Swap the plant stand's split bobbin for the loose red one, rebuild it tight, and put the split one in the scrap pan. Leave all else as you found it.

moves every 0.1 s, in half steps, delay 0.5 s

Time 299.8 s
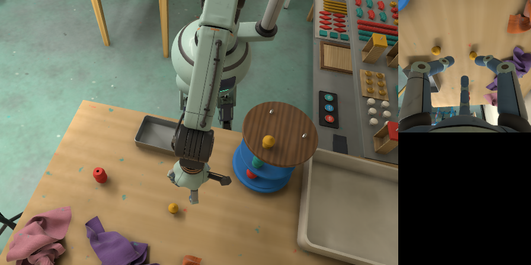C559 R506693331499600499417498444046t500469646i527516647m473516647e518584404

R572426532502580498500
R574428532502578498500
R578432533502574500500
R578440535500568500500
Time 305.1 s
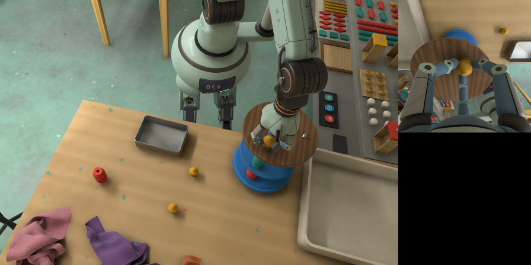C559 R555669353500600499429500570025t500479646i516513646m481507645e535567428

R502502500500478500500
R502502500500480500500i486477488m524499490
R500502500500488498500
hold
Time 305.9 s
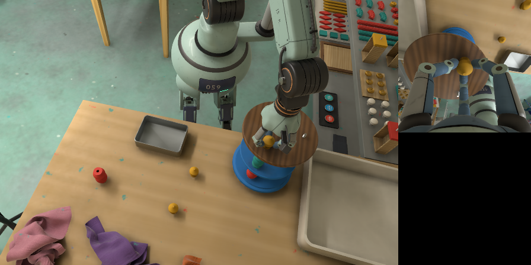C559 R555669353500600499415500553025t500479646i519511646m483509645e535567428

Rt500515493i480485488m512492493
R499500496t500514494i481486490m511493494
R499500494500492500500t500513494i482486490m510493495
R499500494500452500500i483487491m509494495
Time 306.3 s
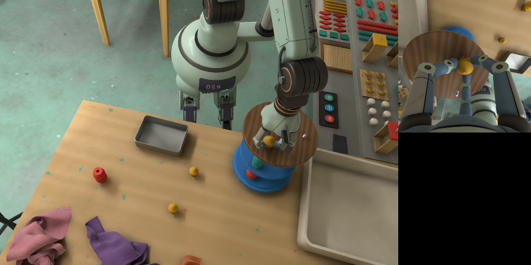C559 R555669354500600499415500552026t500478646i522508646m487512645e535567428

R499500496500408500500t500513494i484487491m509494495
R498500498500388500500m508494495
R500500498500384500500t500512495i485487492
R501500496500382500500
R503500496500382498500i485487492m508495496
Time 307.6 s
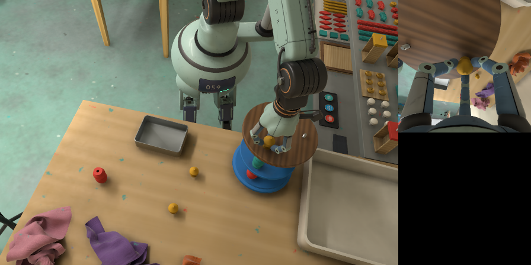C559 R555669353500600499478499402026t500478646i520510646m484511646e535567428

R499500504500382500500
R499500504500384500500
R499500504500382502500
R499500504500382502500
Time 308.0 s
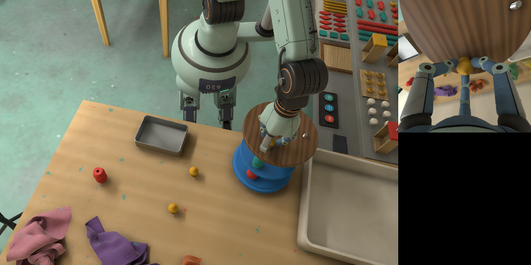C559 R555669352500600499560499420026t500478646i520510646m484511646e535567428

R499500504502382500500
R497500504502382500500
R498500502500382500500
R498500502500390500500t501512495m508497497
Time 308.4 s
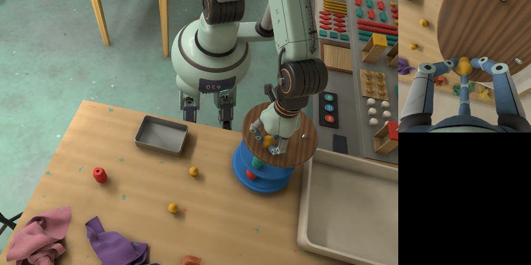C559 R555669352500600499600500496026t500478646i519511646m483510646e535567428

R498500502500432500500
R498500502500476500500
hold
hold
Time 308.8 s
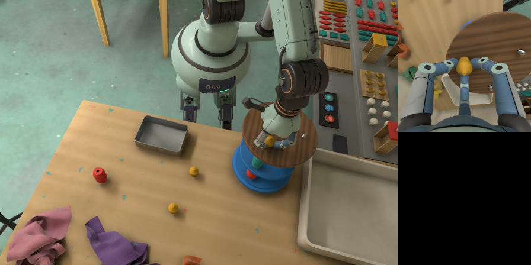C559 R555669353500600499567500574026t500478646i518511646m483510646e535567428

R498500500500502502500t501509496i490490494m506497497
R496500499500504502500t500503499i497496499m502499500
R496500499500508500500t500499500i501500500m499500500
R496500499500518500500t500497500i503501500m497501500
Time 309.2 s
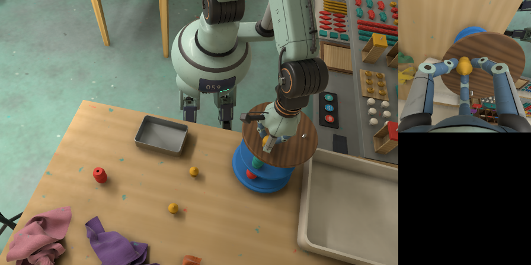C559 R555669353500600499541500591026t500478646i518511646m483510646e535567428

R498500498500548500500t500495500i504502500m496502500
R500500498500576500500
R500500500500596500500t500499500
R500500502500606500500i502501500m498501500
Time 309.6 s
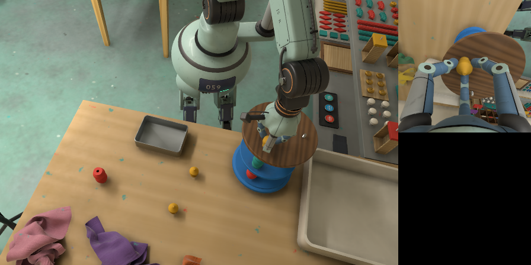C559 R555669353500600499544501590028t500477646i519511647m482511647e535567428

R500500500500610500500t500500501m498501500
R500500500500610500500t500499500
R500500500500610500500m499501500
R500500500500612500500
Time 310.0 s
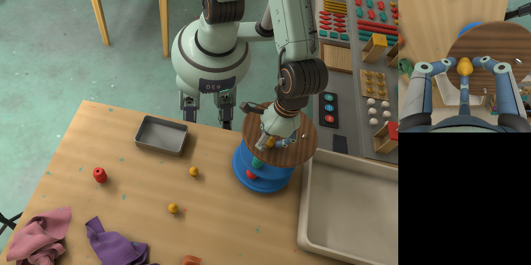C559 R555669352500600499583500556037t500472646i523513647m478513647e535567428

R500500500500612500500
R500500500500610500500
R500500500500610500500
R500500500500610500500
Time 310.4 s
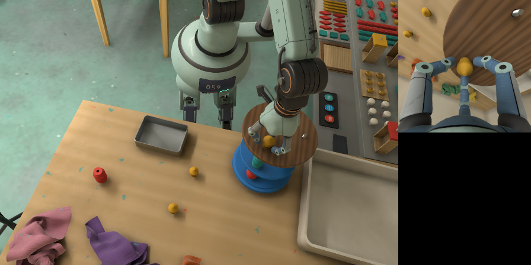C559 R555669353500600499597500477039t500472647i524514647m476514647e535567428

R500500500500610500500
R500500500500610500500
R500500500500608500500
R500500500500610500500
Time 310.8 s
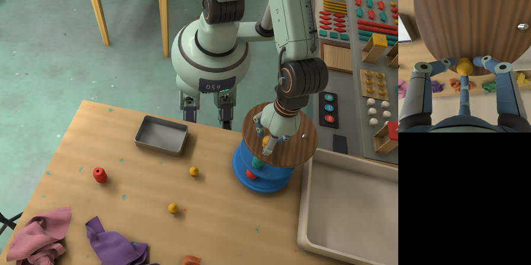C559 R555669353500600499547499412040t500472646i524514647m476514647e535567428

R500500500500610500500
R500500500500610500500
R500500500500610500500
R500500500498612500500
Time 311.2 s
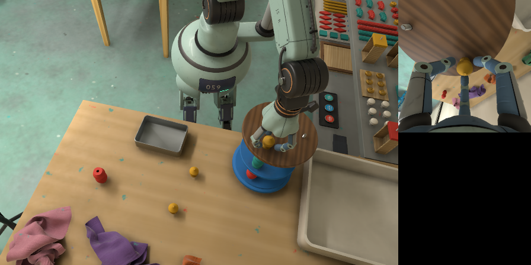C559 R555669353500600499467499406040t500472646i524514647m476514647e535567428

R500500500498612500500
R500500500500610500500
R500500500500610500500
R500502500500604500500
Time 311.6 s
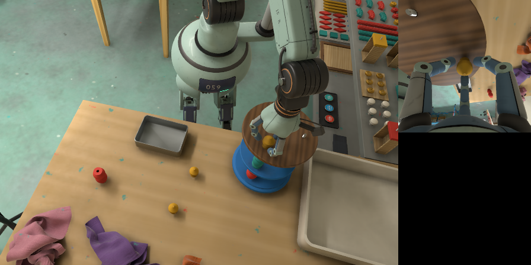C559 R555669353500600500408500461040t500472646i524514647m476514647e535567428

R500500500500564500500
R500500500
hold
hold
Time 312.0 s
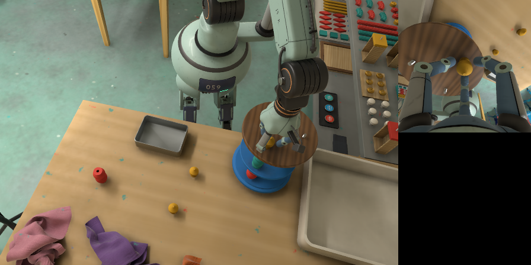C559 R555669353500600499406500533040t500472646i524514647m476514647e535567428

R500500500500500500500t500505500i496498500m505497500
hold
Rt500505500i496498500m505497500
Rt500504500i496498500m504498500
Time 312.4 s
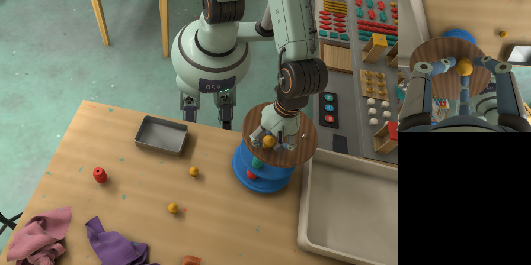C559 R555669353500600499425500566040t500472646i524514647m476514647e535567428

Rt500502499i496498498m504497498
Rt500505498i493496497m508495496
R500500500500474500500
R500500500500428500500
R500500500500398500500
R500500500500390500500t500505498i494496497
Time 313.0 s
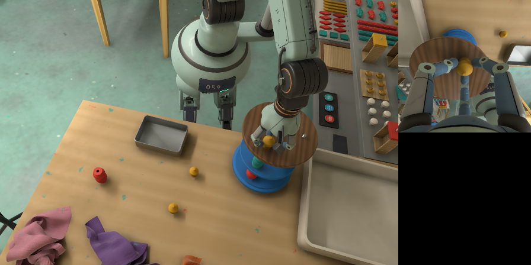C559 R555669353500600499425501566029t500478647i520511647m481511647e535567428

R500498500500386500500t500506498i493495497m509496496
R500498500500386500500t500507497i492495496m510495495
R500500500500386500500m511495495
R500500500500384500500i491494496
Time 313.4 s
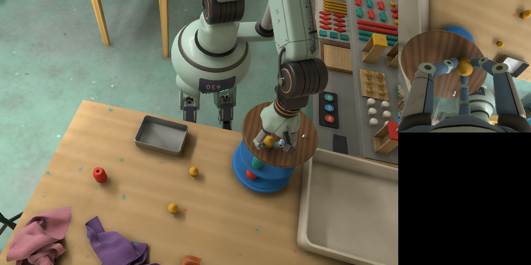C559 R555669353500600499404500527028t500478646i519511646m481510647e535567428

R500498500500384500500
R500498500500386500500
R500498500500386500500
R500498500500386500500
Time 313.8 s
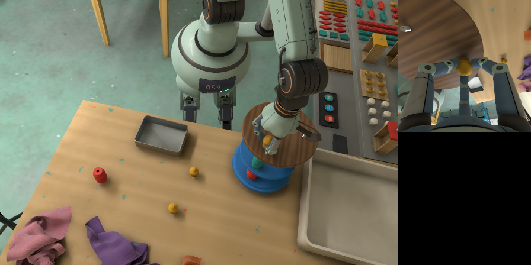C559 R555669353500600499417499445027t500478646i519511646m481510646e535567428

R500498500500386500500
R500498500500386500500
R500498500500384500500
R500498500500384500500
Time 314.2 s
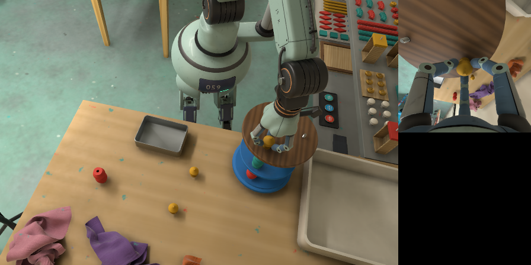C559 R555669353500600499489499401027t500478646i519511646m481510646e535567428

R500498500500386500500
R500498500500386502500
R500498500500386502500
R500498500500386500500
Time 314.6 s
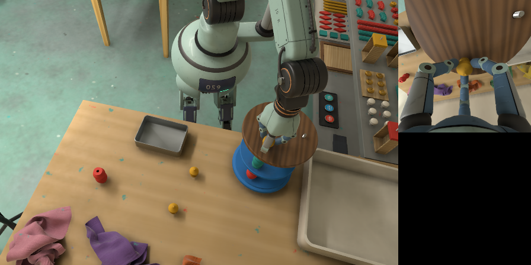C559 R555669353500600499568499427027t500478646i519511646m481510646e535567428

R500498500500384500500
R500498500500384500500
R500498500500386500500
R498498500500386500500
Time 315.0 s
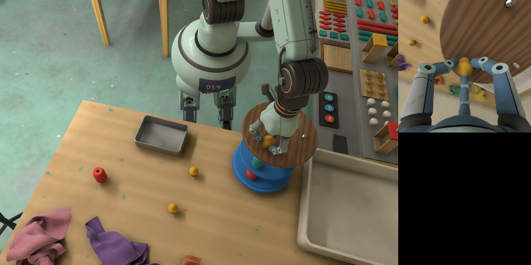C559 R555669353500600499600500504027t500478646i519511646m481511646e535567428

R500498500500412500500
R500498500500460500500
Rt500505498i493495497m509496496
Rt500504498i495496497m507497497
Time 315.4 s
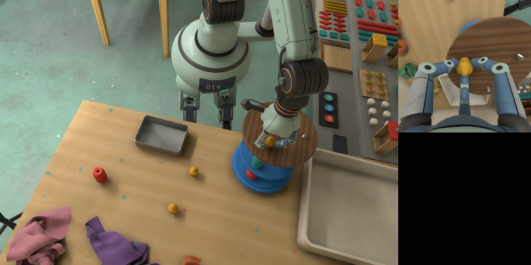C559 R555669353500600499561501579027t500478646i519511646m481511646e535567428

R500500500500500500500
hold
Rt500502499i497498499m504498498
R500498500500502500500t500500501i500500501m501500500
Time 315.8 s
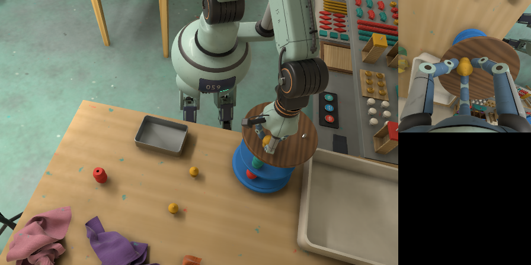C559 R555669353500600499526501597027t500478646i519511646m481511646e535567428

R500498500500506500500t500498500i502501500m498501500
R500500500500510500500t500496500i503502500m496502500
R500500500500532500500
R500500500500566500500i502501500m497502500
R500500500500592500500t500499500i502501500
R500500502500604500500t500499500
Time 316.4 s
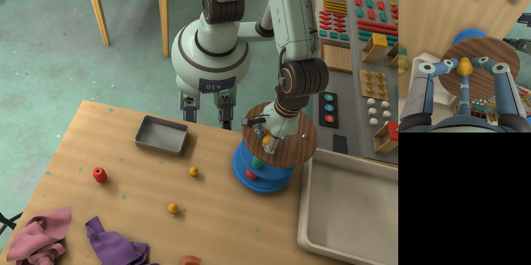C559 R555669353500600499528501596030t500477646i520512647m480511647e535567428

R500500500500612500500
R500500500500616500500m499500500
R500500500500614500500
R500500500500614500500t500499500
